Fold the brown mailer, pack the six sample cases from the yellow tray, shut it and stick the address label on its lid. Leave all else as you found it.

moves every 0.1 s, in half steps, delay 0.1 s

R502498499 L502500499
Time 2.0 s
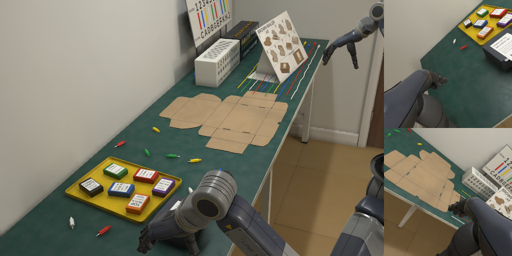C530 R638651622500600500414500551096t515488623i521606624m504606625r487607622l472604602e691654567 L479668408500600500586500449096t515512623i521394624m504394625r487393622l472396602e546674371

R502494499 L502496499
R501484497e498486501 L502484499e500486500
R501470497e500472500 L502470499e500470500
R502458499e500460500 L502458499e498460501
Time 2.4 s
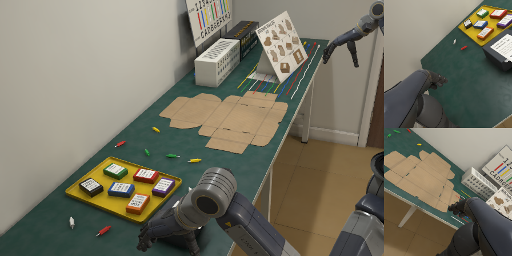C530 R638648622500600500414500551096t515488623i521606624m504606625r487607622l472604602e691653567 L479666408500600500586500449096t515512623i521394624m504394625r487393622l472396602e546673371

R502450499e497454502 L501450497e496454501
R502450499e497454502 L501450497e496454501
R502456499e498458501 L502456499e498458501
R501460497e500462500 L502460499e500460500
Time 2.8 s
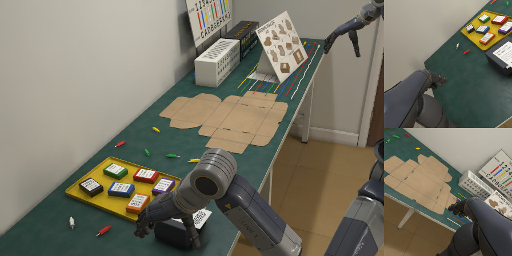C530 R638638622500600500414500551096t515488623i521606624m504606625r487607622l472604602e690643568 L479655408500600500586500449096t515512623i521394624m504394625r487393622l472396602e545663371

R501460497e500462500 L502462499e500462500
R502464499e500464500 L501464497e501464502
R503462498e500462500 L501462497e501462502
R503458498e500460500 L502458499e500460500
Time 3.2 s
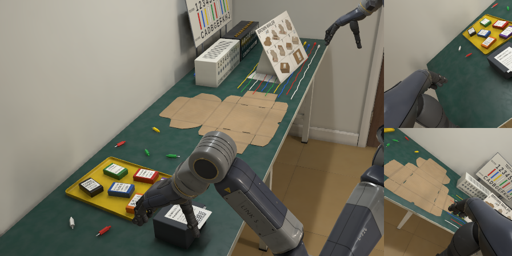C530 R638629622500600500414500551096t515488623i521606624m504606625r487607622l472604602e690634567 L479647408500600500586500449096t515512623i521394624m504394625r487393622l472396602e545655371

R502458499e500460500 L502460499e500460500
R502460499e498460501 L502460499e500460500
R501462497e500462500 L502462499e501462502
R501470497e501468497 L503470498e506468501
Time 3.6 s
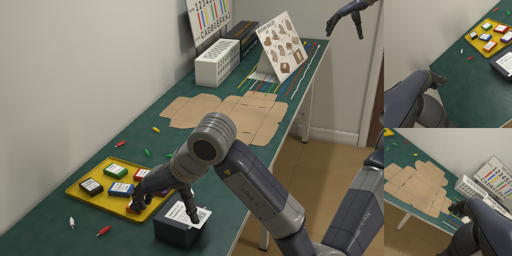C530 R638619622500600500414500551096t515488623i521606624m504606625r487607622l472604602e691623567 L479637408500600500586500449096t515512623i521394624m504394625r487393622l472396602e545643371

R502484499 L503484498
hold
hold
hold
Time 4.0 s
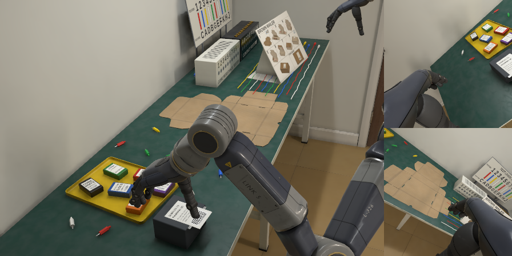C530 R638618622500600500414500551096t515488623i521606624m504606625r487607622l472604602e691621567 L480635408500600500586500449096t515512623i521394624m504394625r487393622l472396602e546641371

hold
L501498497
B501498500
B503493501
B506485501
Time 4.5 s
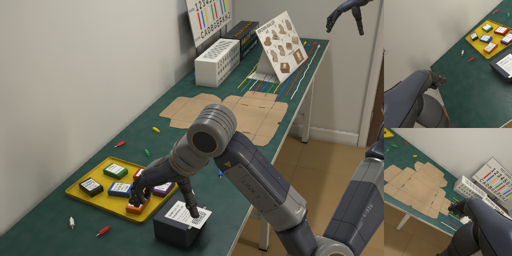C530 R638617622500600500414500551096t515488623i521606624m504606625r487607622l472604602e691621567 L479635408500600500586500449096t515512623i521394624m504394625r487393622l472396602e546641372

B509478502
B512471503
B514465503
B516458503
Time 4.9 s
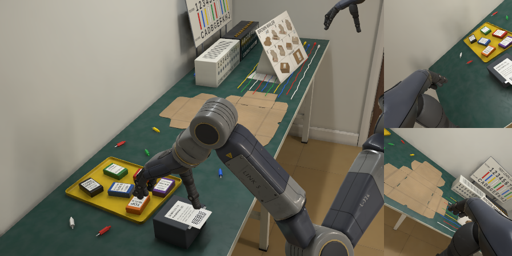C530 R638617632500600500414500550096t515488623i521606624m504606625r487607622l472604602e691621577 L481635417500600500586500450096t515512623i521394624m504394625r487393622l472396602e548641381

B519453504
B521449505
B522445505
B523441505
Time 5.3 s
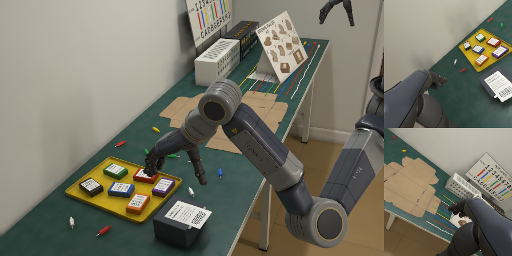C530 R639617654500600500413500549096t515488623i521606624m504606625r487607622l472604602e693621600 L485635436500600500587500451096t515512623i521394624m504394625r487393622l472396602e552641401

B525438505
B526436505
B526435506
B526436506
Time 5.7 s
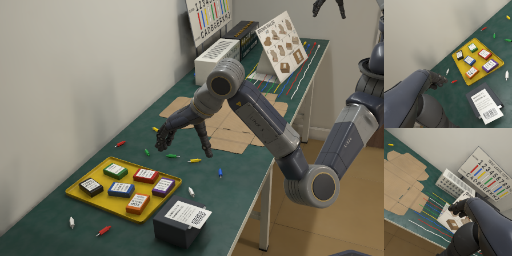C530 R640618687500600500412500548096t515488623i521606624m504606625r487607622l472604602e695621637 L490635467500600500588500452096t515512623i521394624m504394625r487393622l472396602e558641436

B526436506
B525437505
B524440505
B523443505
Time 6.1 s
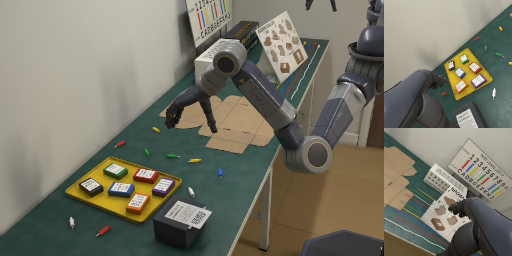C530 R641618713500600500411500546096t515488623i521606624m504606625r487607622l472604602e696621661 L494635491500600500589500454096t515512623i521394624m504394625r487393622l472396602e562641458

B522447505
B520451504
B518456504
B515462504
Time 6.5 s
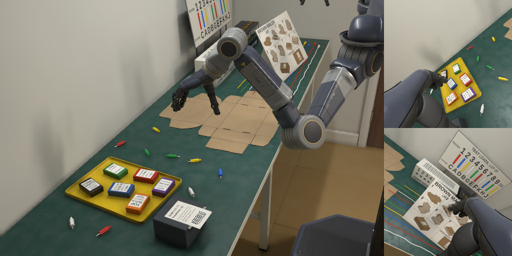C530 R641618739500600499411500545096t515488623i521606624m504606625r487607622l472604602e697621687 L497635515500600500589500455096t515512623i521394624m504394625r487393622l472396602e565641482

B513469503
B510475502
B507482501
B504489501
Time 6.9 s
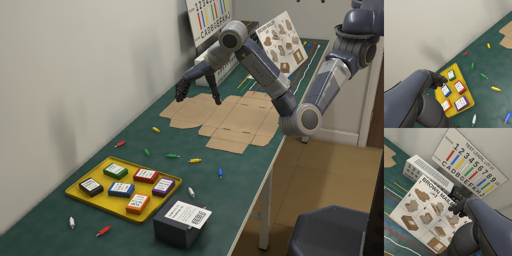C530 R640618755500600499410500544096t515488623i521606624m504606625r487607622l472604602e697621703 L499635529500600500590500456096t515512623i521394624m504394625r487393622l472396602e568641497

hold
hold
hold
Lm500502500
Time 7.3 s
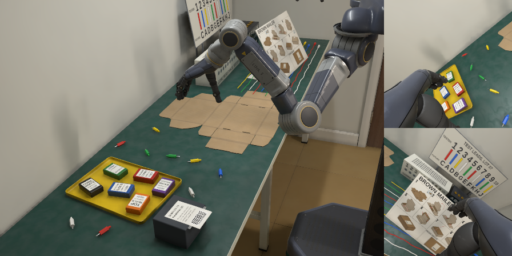C530 R640618757500600500410500544096t515488623i521606624m504606625r487607622l472604602e697621706 L499635531500600500590500456096t515512623i521394624m504394625r487393622l472396602e568641500

Li498500500m500519499r500511501l500502501
Li496500500m500544485r500542494l502524507
Li495500500m502555462r502563467l506554496
Lm502541456r503551448l507561468
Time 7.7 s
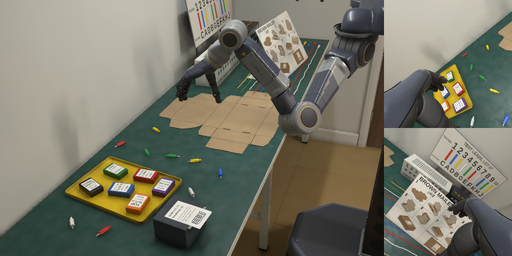C530 R640618757500600500410500544096t515488623i521606624m504606625r487607622l472604602e697621706 L499635531500600500590500456092t515512623i519394624m504417623r487410622l472403605e568641500

Li498500500m502517469r502523457l505538455
Ll501511465
Lm500501494l500500486
Lm500500496r500500498l500499494
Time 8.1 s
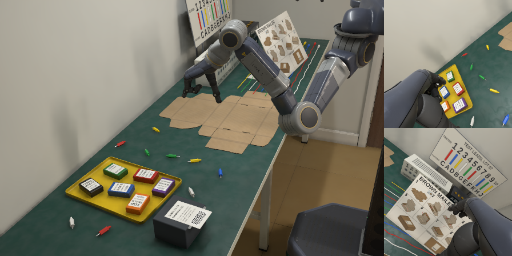C530 R640617757500600500410500544096t515488623i521606624m504606625r487607622l472604602e697621706 L499635531500600500590500456072t515512623i516395624m506456579r490461571l479462566e568641500

Rm500498500 Lr500500498
Ri498500500m500481499r500489501l500498501 Lr500500498
Ri496500500m500456485r500458494l502476507 Lr500500498
Ri495500500m502445462r502437467l506446496
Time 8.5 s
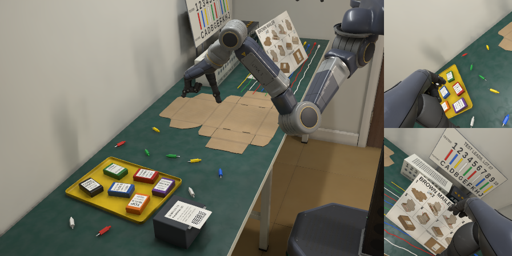C530 R640618757500600500410500544096t515488623i521606624m504601625r487604622l472604603e697621706 L499635531500600500590500456072t515512623i515394624m506456575r490461569l478461560e568641500

Rm502459456r503450448l507439468 Lr500500498
Ri498500500m502483469r502477457l505462455 Lr500499499
Rl501489465 Lr500499499
Rm500499494l500500486
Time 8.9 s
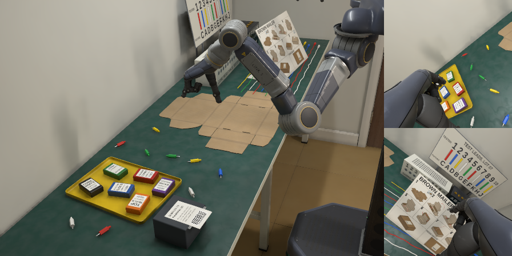C530 R640618757500600500410500544071t515488623i516604624m506544581r490540575l479538577e697621706 L499635531500600500590500456072t515512623i515394624m506456575r490460567l478461560e568641500

Rt500501500i500499500m500500496r500501495l500501494 Lt500499500i500501500
R495506491500498500500t500509501i500491501m500500497 L501508506500504500500t500491502i500509502
R486516478500494500500t500513501i500489501 L502520520501508502500t500488501i500512501
R474528464499488503500t500514499i500485495 L501534538503514501500t500486499i500515496
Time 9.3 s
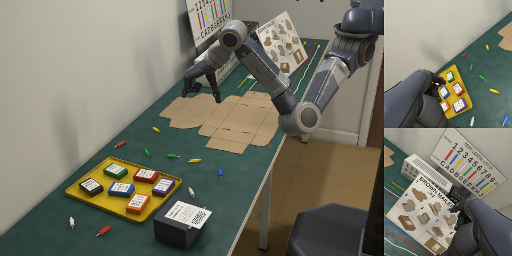C530 R640618756500600500410500544067t515491624i516602625m506544575r490540567l478539561e697622706 L499635532500600500589500455068t515510624i515398625m506456575r490460566l478461560e568642500

R462536452499484503500t500512493i500486489 L500546550503520501500t500489495i500512492
R455544443499480503500t500513486i500486483 L500558562504524503500t500489489i501514483
R449550437499478503500t501511485i500496493e491550487 L499564569504528503500t501488484i500507490
R447554433499478503500t500505491i500497494e490550485 L500566571504528503500t500495491i500503493
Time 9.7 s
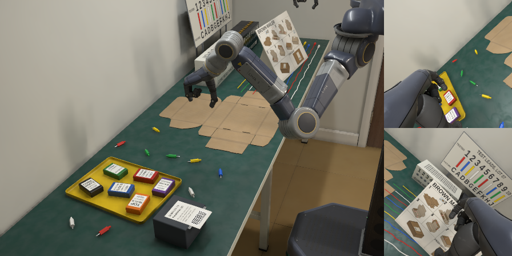C530 R631626747498600499406499533038t515509617i516581614m506544575r490540566l478539560e695631704 L499646543499600502582502443041t515492619i516418616m506456575r490460566l478461560e569649505

R447554433500478504500t499502497i500498499e484552484 L501566572504528503500t500496493i500501497
R447554433500478504500t500507499i501491497m500500497r500500498l501500498e480550484 L501566572504530503500t499496500i500505499m500500499r500500499l501500499
R447554433499478503500t500503499i500498499m500500499r500500499l501500499e480546484 L499568573504530503500t500498497i500501498r501500500
R447554436499478503500t501508498i501494498m500500498r500500498l500500498 L499568573505528504500t500495500i501505498m500500498r500500499
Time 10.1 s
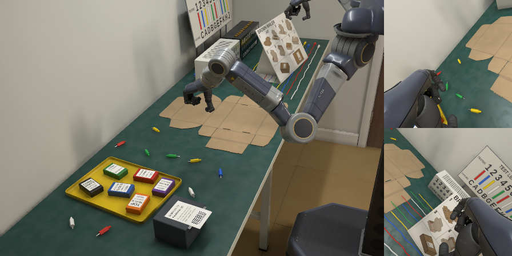C530 R619638732496600499401496516028t515516609i516576609m506544574r490540566l479539560e692642701 L498660559499600504567504426030t516484608i516423608m506456575r490460566l479461560e571656512

R445554437499478503500t500497499i499504499m500500502r500500501l500500501 L498566572505528504500t500501498i500498499m500501500r500500501
R442554440498478505500 L500566571504528503500m500500501r499500500
R441556446500478504500i499505500 L501566572504528503500m500500501
R435558451499478503500 L499566573504528503500
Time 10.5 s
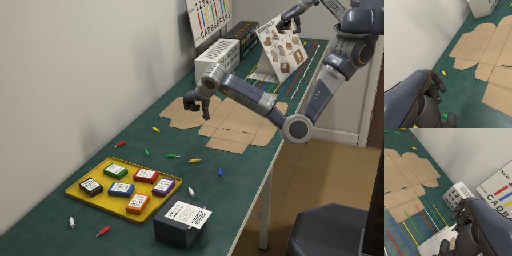C530 R606651719494600498400494500027t516518607i516576607m506544574r490540566l479539559e686652697 L498676576498600507549507413028t516483607i516423607m506457574r490460566l479461559e571661519

R432560455499478503500 L498568572504528503500e487500530
R430560463500478504500 L499568573506528503500
R428560469500480504500e464514497 L501566572506528503500
R427560474500480504500 L501562568504528503500
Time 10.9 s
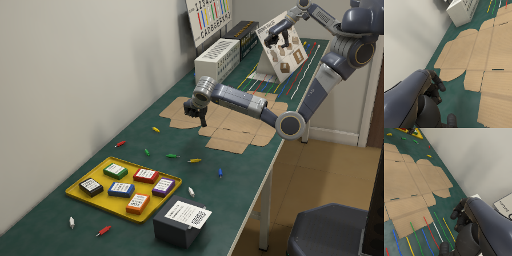C530 R590664709493600496402492483029t516516607i516578607m506544575r490540566l479539560e678658694 L498691593499599511529511405030t516484607i516422607m506456574r490460566l479461559e568662526

R426560477500480504500 L498556563504526503500
R425560480500480504500 L499546553504520503500
R425560480500480504500 L501534538502514504500
R425560480500482504500 L501520522502508504500
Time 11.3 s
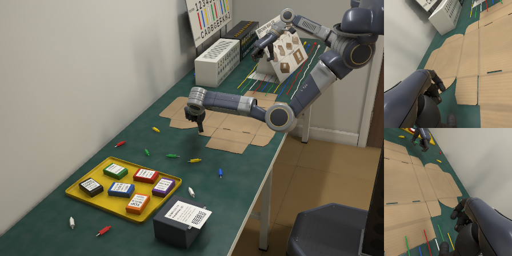C530 R573678704491599495406490467030t516516607i516578607m506544575r490540566l479539560e668660695 L497704607500599513509513401030t516484607i516422607m506456574r490460566l479461559e563660536

R425560480502482504500 L502506508
R423558480502482504500
R423558480500480504500
R427556483500482504500
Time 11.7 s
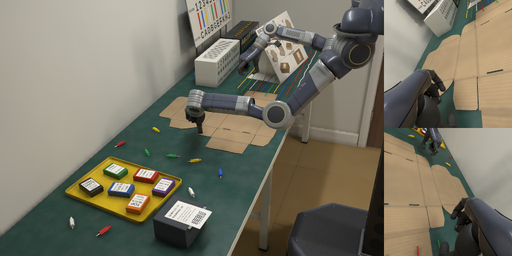C530 R554694700490599493413488452030t516516607i516578607m506544575r490540566l479539560e650658695 L497707610499599514506514401030t516484607i516422607m506456574r490460566l479461559e563659539

R432550485500484504500
R445540487500486504500
R458530491502490504500
R477516495501494502500
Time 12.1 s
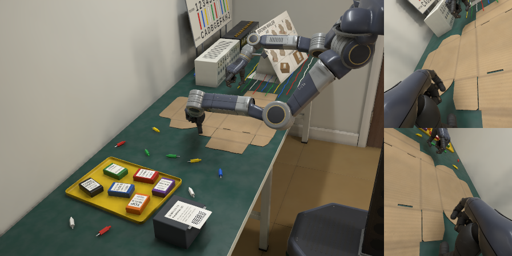C530 R540705696489599492420486442030t516516607i516578607m506544575r490540566l479539560e635654692 L497707610499599514506514401030t516484607i516422607m506456574r490460566l479461559e563659539

R492504498
R500498500
hold
hold
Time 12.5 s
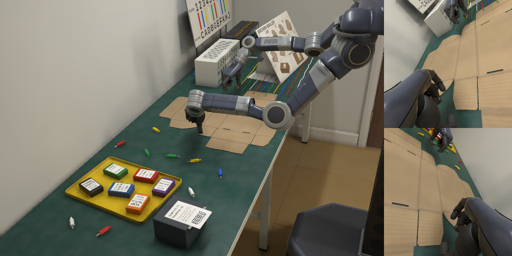C530 R537706696489599492421486440030t516516607i516578607m506544575r490540566l479539560e633654692 L497707610499599514506514401030t516484607i516422607m506456574r490460566l479461559e563659539

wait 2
R504496500 L502496499500502500500
hold
L503498501
hold
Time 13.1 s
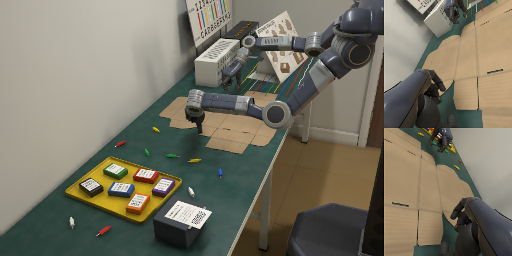C530 R538706696489599492421486440030t516516607i516578607m506544575r490540566l479539560e634654692 L497707610499599514505514401030t516484607i516422607m506456574r490460566l479461559e562659539

hold
R504514498 L505514502
R503530496e493500495 L509530504
R503536496 L509536504
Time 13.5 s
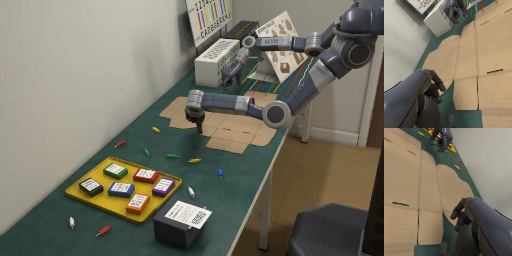C530 R538707696489599492421486440030t516516607i516578607m506544575r490540566l479539560e634654691 L498708610499599514505514401030t516484607i516422607m506456574r490460566l479461559e563659539

R505532497 L507534505
R504526495 L506526503
R503516496 L505516502
R504506498
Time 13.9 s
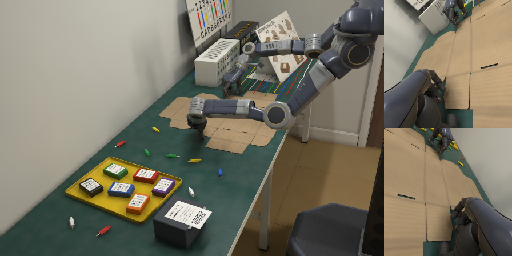C530 R538715696489599492421486440030t516516607i516578607m506544575r490540566l479539560e633655690 L499715612500599514505514401030t516484607i516422607m506456574r490460566l479461559e564661541

hold
hold
hold
R510496490 L504500503
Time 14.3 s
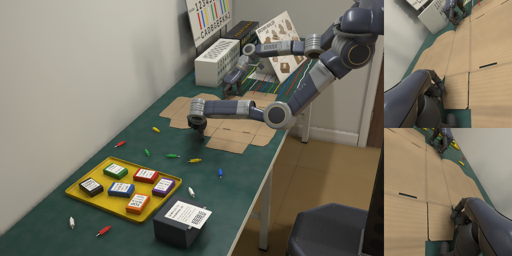C530 R538716695489599492421486440029t515516607i516578607m506544575r490540566l479539560e633655690 L499716612499599514505514401029t515484607i516422607m506456574r490460566l479461559e564661541

R517494481t501499500 L504496503t501501500
R512496484 L501496493
R502498487 L494496481
R497498486t500501500 L492498477
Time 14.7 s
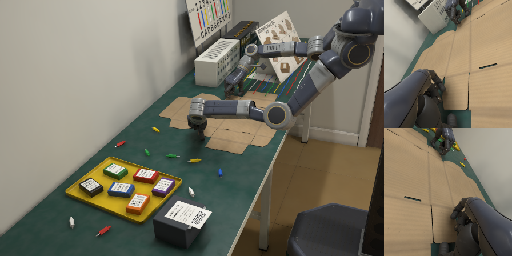C530 R540715693489599492421486441030t516515607i516578607m506544575r490540566l479539560e636658689 L499716611499599514505514401030t516484607i516422607m506456574r490460566l479461559e564661541

R496498484 L492498477
R495498482 L492498477
R494498481 L492498477
R492498477t500500499 L494498481
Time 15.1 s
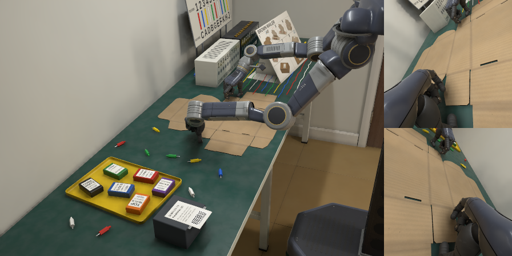C530 R539715690489599492421486440030t516516607i516578607m506544575r490540566l479539560e636658689 L496716606499599514505514401030t516484607i516422607m506456574r490460566l479461559e564660540

R490498474 L496498484
R491498475 L498500488
R493498479 L497502490
R496500484
